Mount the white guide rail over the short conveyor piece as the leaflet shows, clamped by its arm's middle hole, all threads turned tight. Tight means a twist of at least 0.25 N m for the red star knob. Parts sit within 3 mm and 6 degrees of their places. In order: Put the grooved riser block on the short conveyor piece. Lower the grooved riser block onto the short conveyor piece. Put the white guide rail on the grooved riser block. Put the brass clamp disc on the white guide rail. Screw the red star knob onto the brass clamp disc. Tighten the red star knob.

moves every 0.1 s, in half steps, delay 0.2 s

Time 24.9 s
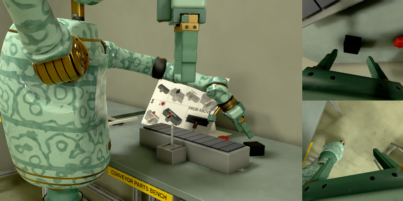C511 R512518393499600500502500400110e440466394 L591594576557581512482498598082e507534616

hold
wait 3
L498500502
L496500503
L496498503
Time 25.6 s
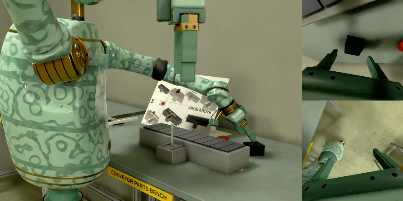C511 R512518393499600500502500400110e440466394 L592595575559580513479500598082e507535615

hold
hold
hold
L508510503500498500500
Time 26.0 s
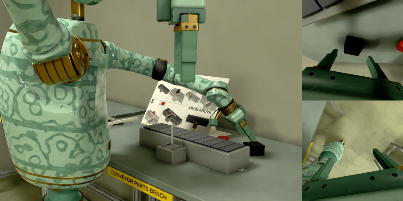C511 R512518393499600500502500400110e440466394 L592595575559580513479500598082e507534615

L519522503500496500500e509504481
L523534503e513504476
L523538505500498500500e511512474
L521540505e509520475
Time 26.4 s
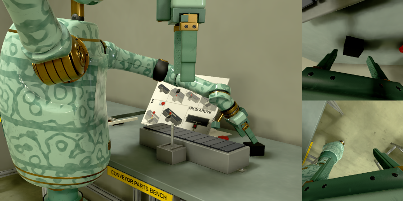C511 R512518393499600500502500400110e440466394 L595599576559580514478500597082e508535613

L519538505
L517534504500500498500
L515528504500500498460
L506514503500500500460
